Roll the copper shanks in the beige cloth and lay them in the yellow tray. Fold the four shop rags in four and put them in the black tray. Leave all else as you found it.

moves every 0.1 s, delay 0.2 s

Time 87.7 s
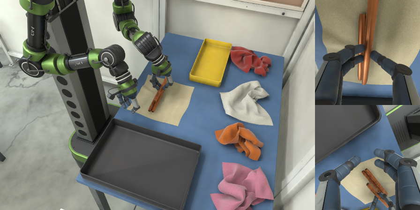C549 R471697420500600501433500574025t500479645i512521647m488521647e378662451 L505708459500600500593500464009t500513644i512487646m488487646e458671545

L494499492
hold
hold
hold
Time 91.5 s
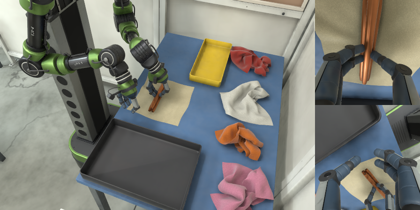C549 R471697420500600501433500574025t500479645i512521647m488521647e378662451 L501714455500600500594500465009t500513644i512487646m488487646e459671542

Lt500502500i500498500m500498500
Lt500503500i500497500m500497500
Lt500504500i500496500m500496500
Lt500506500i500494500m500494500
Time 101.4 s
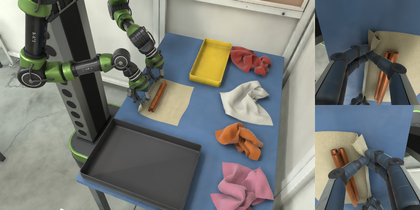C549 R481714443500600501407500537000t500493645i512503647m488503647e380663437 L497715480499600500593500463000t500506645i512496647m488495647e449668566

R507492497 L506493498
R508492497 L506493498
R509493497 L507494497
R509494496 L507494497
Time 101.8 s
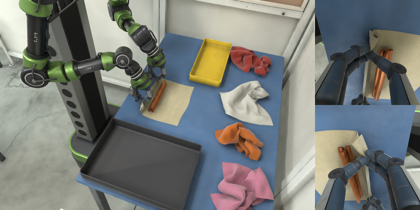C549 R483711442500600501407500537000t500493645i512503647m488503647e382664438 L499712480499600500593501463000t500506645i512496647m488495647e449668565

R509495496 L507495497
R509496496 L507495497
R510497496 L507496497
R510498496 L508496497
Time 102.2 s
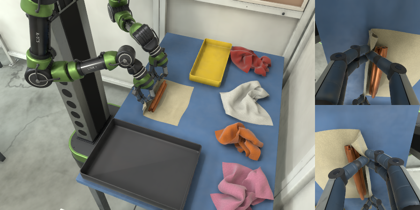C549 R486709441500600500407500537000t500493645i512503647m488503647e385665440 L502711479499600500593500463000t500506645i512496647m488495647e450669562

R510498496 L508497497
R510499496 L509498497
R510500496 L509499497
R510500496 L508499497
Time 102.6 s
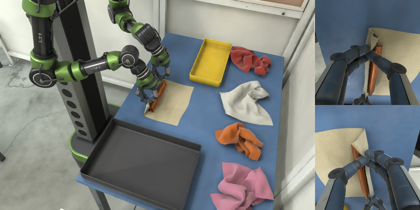C549 R490708439500600501407500537000t500493645i512503647m488503647e389666441 L504709477499600500593501463000t500506645i512496647m488495647e450669560

R510501496 L508500496
R510501496 L508500496
R509502497 L507501497
R507501497 L505500498
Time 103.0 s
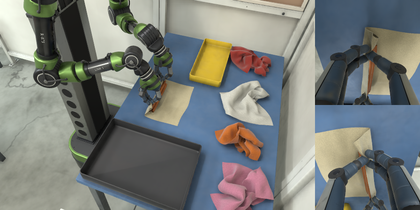C549 R493708438500600501407499537000t500493645i512503647m488503647e392667441 L507709476499600500593501463000t500506645i512496647m488495647e451670557

L503500499
hold
hold
hold
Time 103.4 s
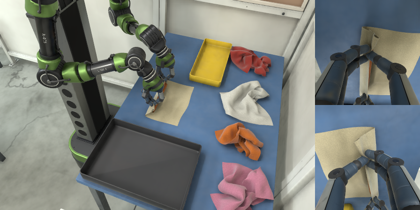C549 R496709437500600501407499537000t500493645i512503647m488503647e395668442 L509709475499600500593501463000t500506645i512496647m488495647e452670556

hold
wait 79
R500500500t500519489i500485492m500485492 L500499500t500481489i500514492m500515492
R501500500t500507495i500497496m500497496 L502499499t500494495i500503496m500503496
R503500499t500492499i500511499m500511499 L503499499t500509500i500490500m500490500
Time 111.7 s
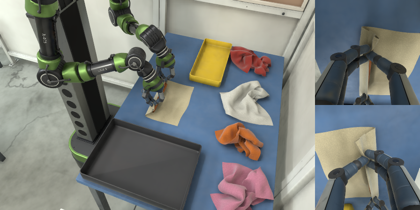C549 R496709437500600501407500537000t500493645i512504647m488503647e395668442 L510709475499600500593500463000t500506645i512496646m488495647e452670555

R504500499t500486501i500512500m500515500 L504499498t500514501i500487500m500487500
R504499499t500484502i500516501m500516501 L504499498t500516502i500484501m500485501
R503500499t500491501i500509501m500509501 L505499498t500509501i500491501m500492501
R503500499t500498500 L505499498t500503500i500496501
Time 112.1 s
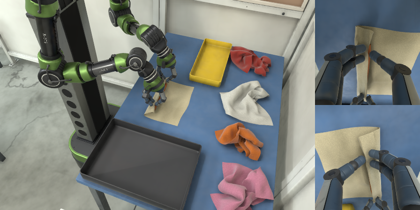C549 R497709436500600500407500537012t500484645i512513646m488514646e396668442 L511709475499600500593500463012t500515645i512487646m488486646e452670555

R503500499 L505499498
R504500499 L504500498
R504500499 L504500498i500501500
R503500499m500499500 L505500498
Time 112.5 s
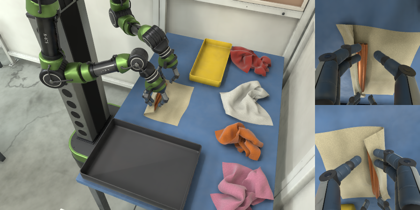C549 R498709436500600500407500537023t500480645i512519646m488520646e397669442 L512709474499600500593501463023t500521645i512480647m488480647e453670553

R503500499 L505500498
R503500499 L504500498
L503500499
R501500500
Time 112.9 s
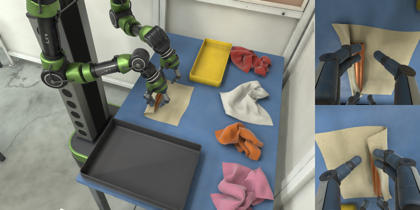C549 R500709435500600501407500537022t500480645i512519646m488519646e398669442 L514709473499600500593501463023t500521645i512481647m488480647e454670552

hold
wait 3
L499497503
L498495506
L496493510500500499500
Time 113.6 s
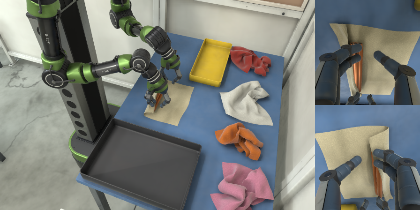C549 R500709435500600501407500537022t500480645i512519646m488519646e399669442 L515709473499600500593501463023t500521645i512481647m488480647e454670551

L495492513499500498500
L493494513498500496500
L491496512498500494500
L490499511497500493500
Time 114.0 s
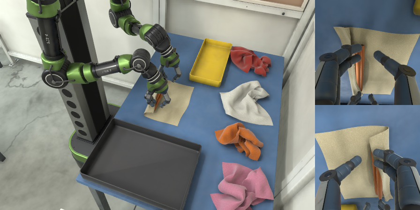C549 R500709435500600501407500537022t500480645i512519646m488519646e399669442 L514708475500600500593500463023t500521645i512481647m488480647e453670553

L490500510497500492500
L489501509497500492500
L489502509497500492500
L489502508497500492500
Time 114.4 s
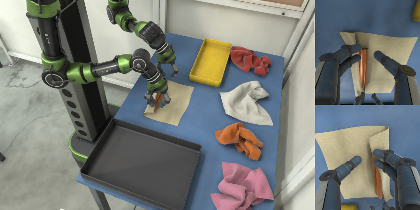C549 R500709435500600501407500537022t500480645i512519646m488519646e399669442 L512707479507600497593492463023t500521645i512481647m488480647e449669560

L489503508497500492500
L489505507497500492500
L489508507497501493500
L490512506
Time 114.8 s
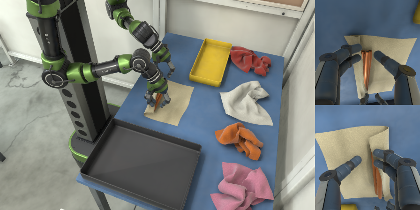C549 R500709435500600501407500537022t500480645i512519646m488519646e399669442 L509708481516598494591482463023t500521645i512481647m488480647e447667568

L491514505
L492515504
L494512503
L496508502
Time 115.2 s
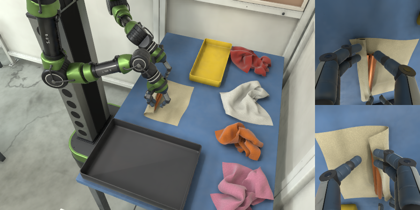C549 R500709435500600500407500537022t500480645i512519646m488519646e399669442 L506711483522597491590476463023t500521645i512481647m488480647e446665575

hold
hold
hold
hold
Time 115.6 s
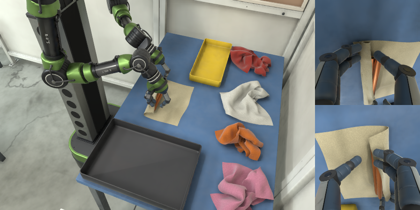C549 R500709435500600500407500537022t500480645i512519646m488519646e399669442 L504714484522597491590476463023t500521645i512481647m488480647e446664576

L499500500
L499501500
hold
L499502500
hold
L500502500
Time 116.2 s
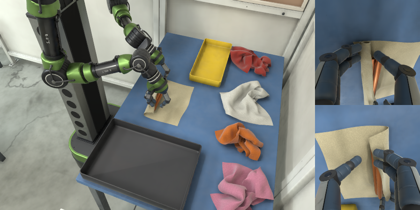C549 R500709435500600500407500537022t500480645i512519646m488519646e399669442 L504715484522597491590476463023t500521645i512481647m488480647e446664577

L500502500
hold
L499502500
L499502501
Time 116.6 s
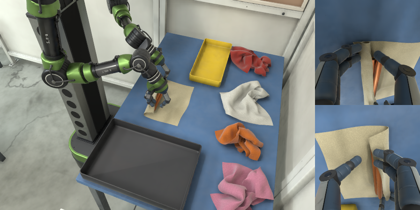C549 R500709435500600500407500537022t500480645i512519646m488519646e399669442 L504715484522597491590476463023t500521645i512481647m488480647e446664576

L499502501
L499502501
L499502500
L499502500
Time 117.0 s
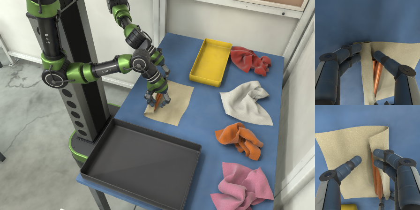C549 R500709435500600500407500537022t500480645i512519646m488519646e399669442 L504716484522597491590476463023t500521645i512481647m488480647e446664577

L500502500i500499500
L500500500
Li500498501
hold
Li500497501
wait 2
L499500501
L498500501
L496500502
L494501502i500497501
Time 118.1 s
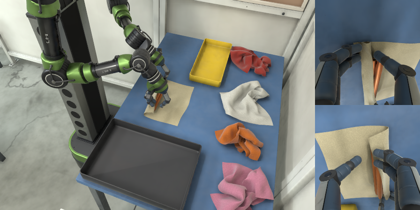C549 R500709435500600500407500537022t500480645i512519646m488519646e399669442 L504716484522597491590476463023t500521645i512481646m488481647e446664576

L492501503
L492500503
L492500503
L492500503
